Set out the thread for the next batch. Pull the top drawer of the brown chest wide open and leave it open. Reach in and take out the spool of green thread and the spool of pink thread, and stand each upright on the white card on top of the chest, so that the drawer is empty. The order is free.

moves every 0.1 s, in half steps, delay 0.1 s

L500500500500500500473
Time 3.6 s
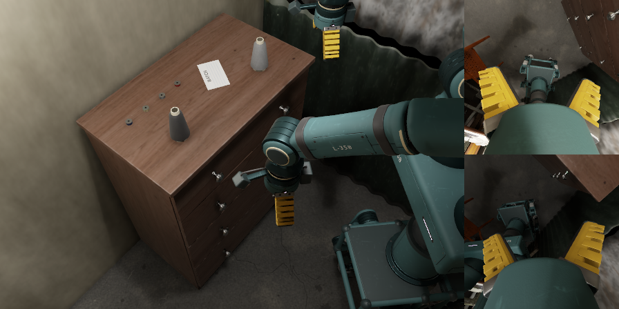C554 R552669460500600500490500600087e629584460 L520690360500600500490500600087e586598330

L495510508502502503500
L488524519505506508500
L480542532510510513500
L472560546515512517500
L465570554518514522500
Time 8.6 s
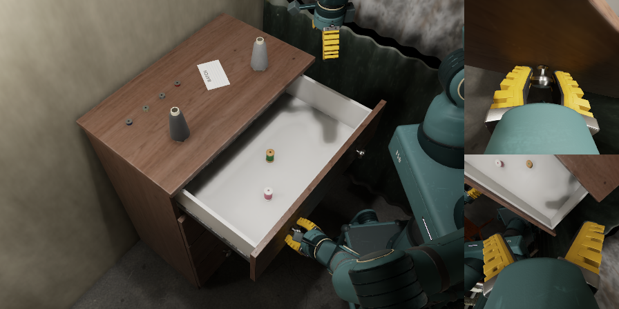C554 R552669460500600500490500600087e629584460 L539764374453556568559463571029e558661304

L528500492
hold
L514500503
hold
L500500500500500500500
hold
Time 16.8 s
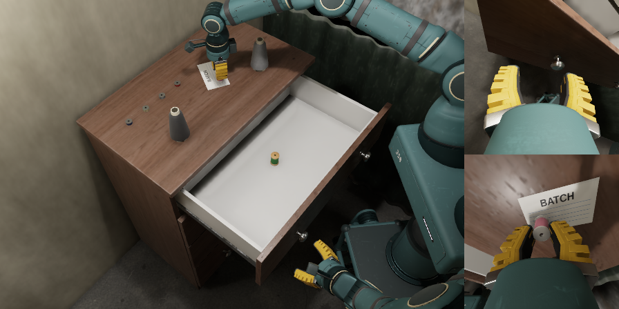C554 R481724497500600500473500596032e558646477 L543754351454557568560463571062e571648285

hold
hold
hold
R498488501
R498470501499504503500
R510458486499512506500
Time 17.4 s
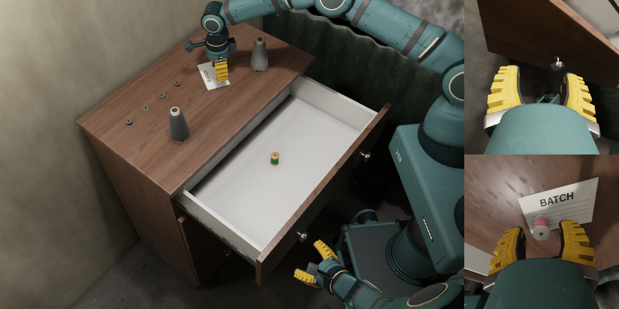C554 R481723497500600500474500596052e558646477 L543754351454557568560463571062e571648285

R533462466501518509500
R552478447502522511500
R567498433501522509500
R573516424501522509500
R573520424501520509500
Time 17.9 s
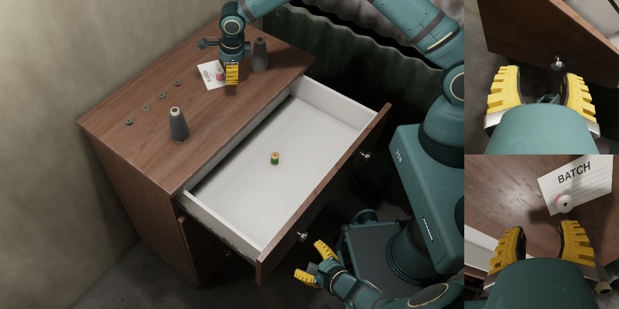C554 R492717485491600502491497600052e567627476 L543754351454557568560463571062e571648285

R575520423498520508500
R575520423498520508500
R573524424501520509500e515456460
R570528426501522509500e505464447
R564538432501522509500
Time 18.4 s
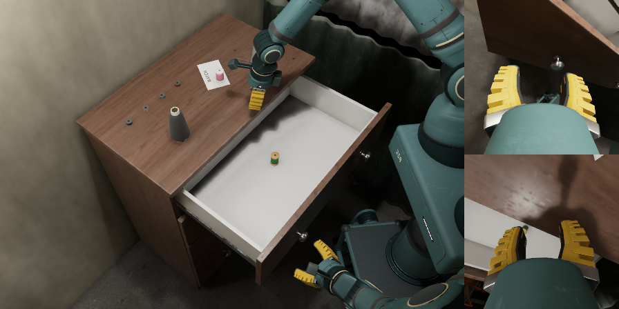C554 R511723464483598505510497599052e574611467 L543754351454557568560463571062e571648285

R553548441501520509500
R544558447500520507500
R537568453500520507500
R531576459500520507500
R524580466501520509500
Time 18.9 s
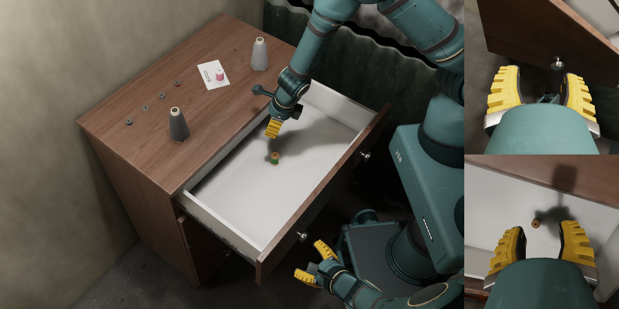C554 R524738450477597508528498596052e564610440 L543754351454557568560463571062e571648285

R517582475501518509500
R511566484503514508500
R507546489501510506500
R505524492e491532466
R503510498e497514483
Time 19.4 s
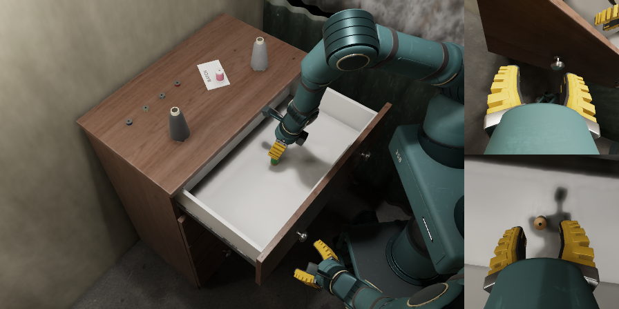C554 R527755444472595513541500591052e553628411 L543754351454557568560463571062e571648286

hold
hold
R496514498
R492530498
R490544499
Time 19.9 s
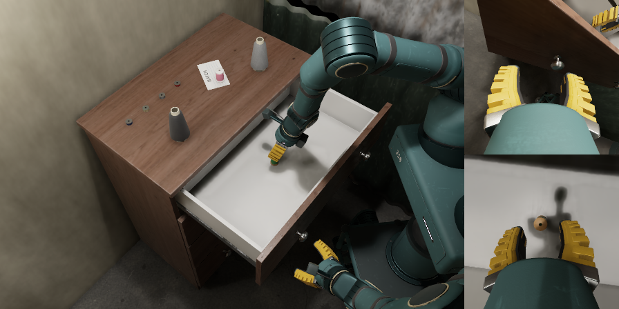C554 R527757444472595513541500591052e552631409 L543754351454557568560463571062e571648285

R491546501
R493538500
R496528500500500500464
R497516502
R498506501
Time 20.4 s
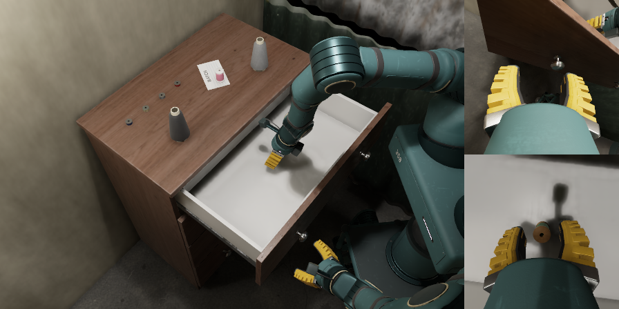C554 R525767444472595513541500591052e548641408 L543754351454557568560463571062e571648285

hold
hold
R500500500
hold
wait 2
R500480500500500500490
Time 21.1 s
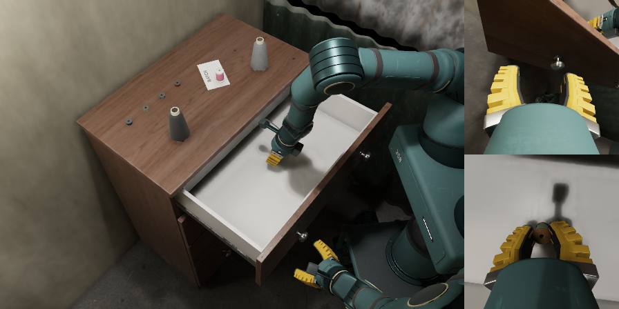C554 R525767444472595513541500591023e548642408 L543754351454557568560463571062e571648285

R500456500
R500428500
R501410502e537410526
R497398502e549398538
R494394506500500500504e557396554
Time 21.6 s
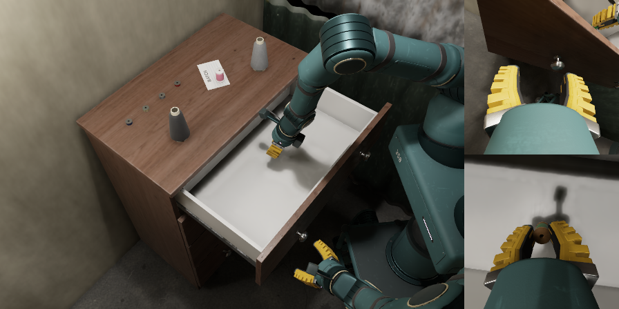C554 R525754444472595513541500591022e553628412 L543754351454557568560463571062e571648285

R488392515e563398579
R481398526
R469410541
R456420553
R447434566
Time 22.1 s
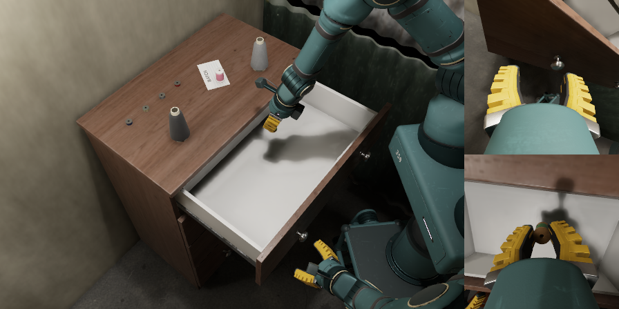C554 R521727449471595513541500591022e570604433 L543754350454557568560463571062e571648285

R440446575
R438462578
R435472581
R433476582
R432478584
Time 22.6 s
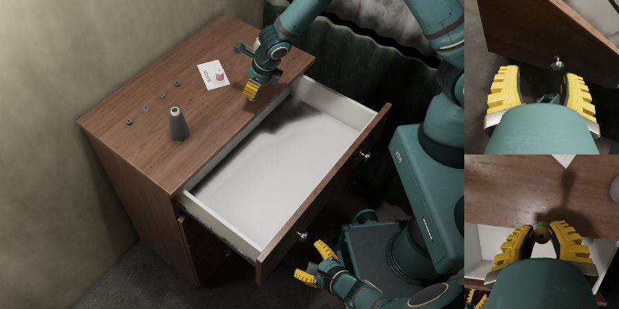C554 R506713469472595513541500591022e576604458 L543754351454557568560463571062e571648285

R436480582
R434478583
R433478582
R432480584
R432486584
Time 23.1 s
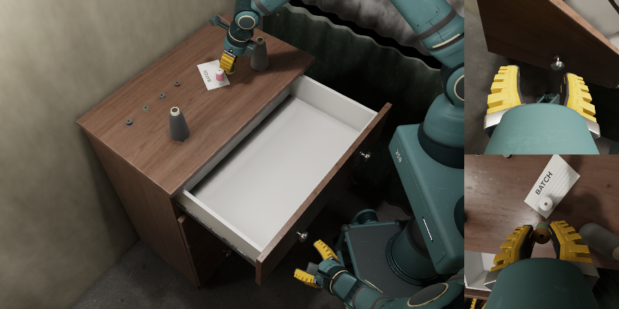C554 R488707492472595513541500591022e572616470 L543754351454557568560463571062e571648285

R436498580
R447532566
R463566547
R481578523
R493570507e486548511
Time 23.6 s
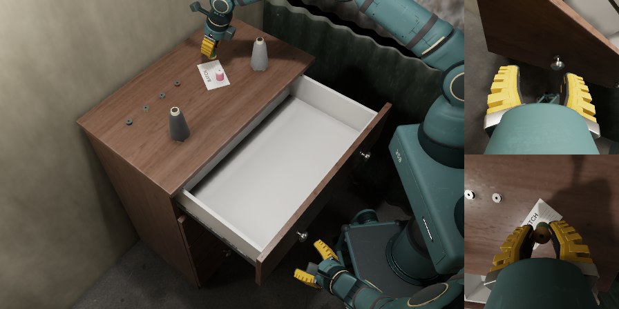C554 R474712510472595512541500591022e562637477 L543754351454557568560463571062e571648285

R500550500
R501534497
R501518497
hold
hold
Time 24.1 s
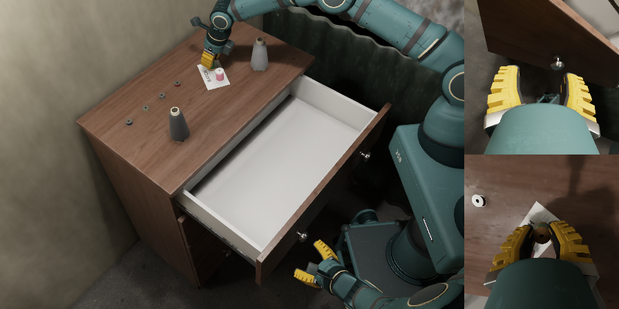C554 R473724511472595513541500591022e560644478 L543754351454557568560463571062e571648285

hold
R498500501500500500529
hold
R500500500
hold
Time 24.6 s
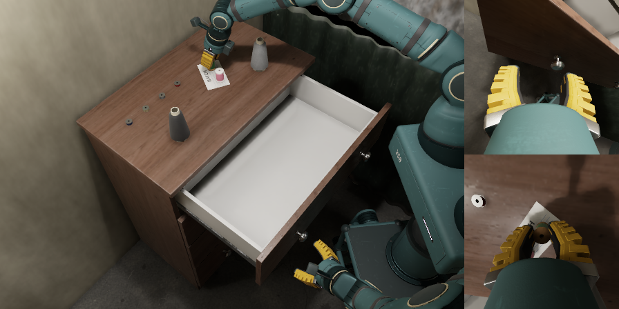C554 R473724511472595513541500591022e560644478 L543754351454557568560463571062e571648285

hold
hold
R500496500
R503478498
R510456496
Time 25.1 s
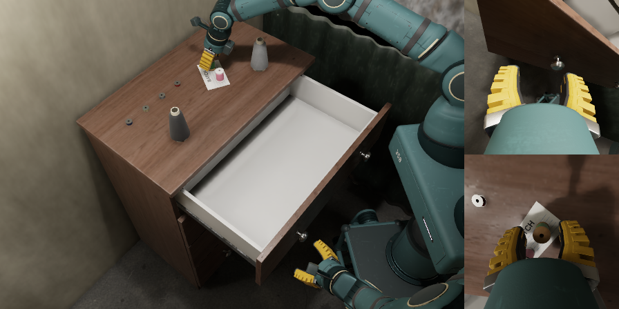C554 R473724511472595513541500591051e560644478 L543754351454557568560463571062e571648285

R524434490
R539422480
R558430471
R568448465
R562468471
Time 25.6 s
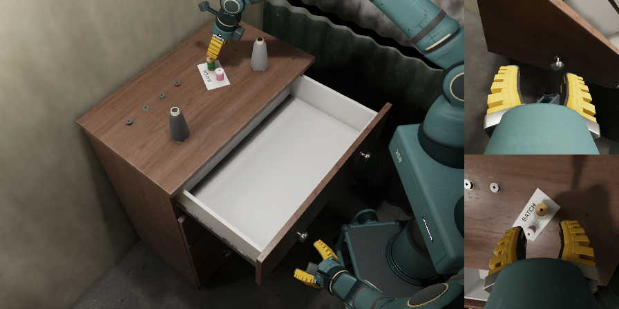C554 R483707506471595513541500591051e568626477 L543754351454557568560463571062e571648285

R543480478499500498500
R520492490
hold
hold
R500502500
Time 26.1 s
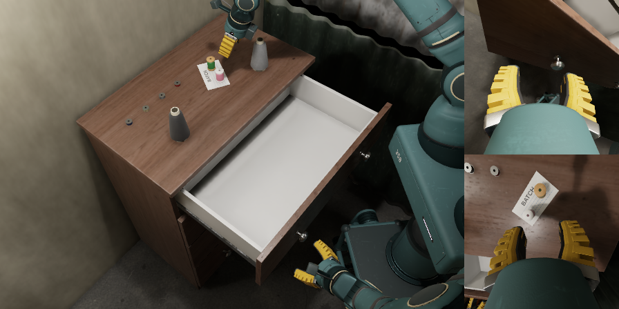C554 R491703502472595513541500591051e575616475 L543754351454557568560463571062e571648285

hold
hold
hold
hold
hold
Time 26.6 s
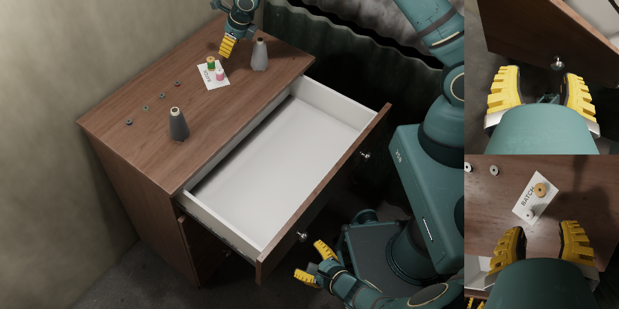C554 R491703502472595513541500591051e575616475 L543754351454557568560463571062e571648285

hold
hold
hold
hold
hold
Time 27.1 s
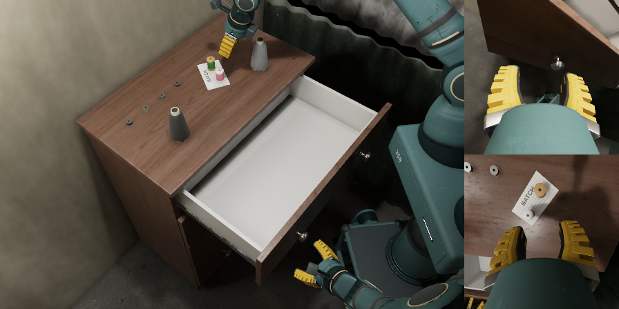C554 R491703502472595513541500591051e575616475 L543754351454557568560463571062e571648285

done
